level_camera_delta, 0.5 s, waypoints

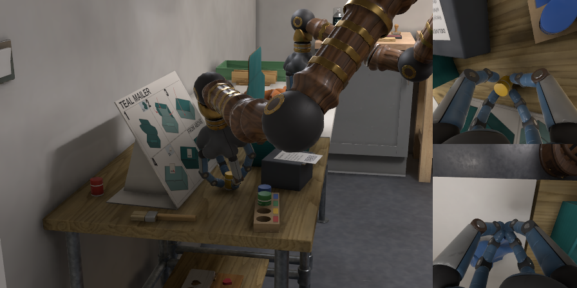R 289 505 2130, 0 100 0, -83 0 -56, 6, tips 0 -14 178, 12 -1 178, 1 12 178, -11 -2 178. L 27 567 1546, 16 92 35, 38 27 -88, 39, tips 0 28 177, 30 0 178, 0 -31 178, -28 0 178. Base. Camera 600, 0 29 96, 100 2 0

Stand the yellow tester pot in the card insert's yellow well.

R500500500500500500494t500502499i497500499m502497499r502500499 L500494503467500515512t500507501i505500501m500494501r492500500 B500500500
